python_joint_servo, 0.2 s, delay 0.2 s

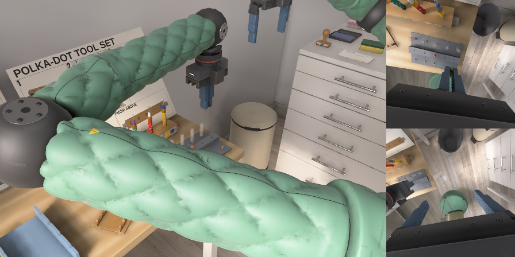R joints 93 34 -62 113 -75 116 -97, 636 -82 308, 0 0 -100, 0 -100 0, 110. L joints 104 42 -95 116 101 -89 78, 669 103 145, 0 0 -100, 7 -100 0, 7. Torso joints 443. Camera 109 635 620, 61 -53 -59, -65 -76 1
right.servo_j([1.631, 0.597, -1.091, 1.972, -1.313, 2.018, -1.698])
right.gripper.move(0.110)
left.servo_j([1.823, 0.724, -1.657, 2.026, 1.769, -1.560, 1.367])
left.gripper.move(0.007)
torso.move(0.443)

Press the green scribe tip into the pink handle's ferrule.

left.servo_j([1.841, 0.851, -1.674, 1.973, 1.764, -1.593, 1.220])
left.gripper.move(0.000)
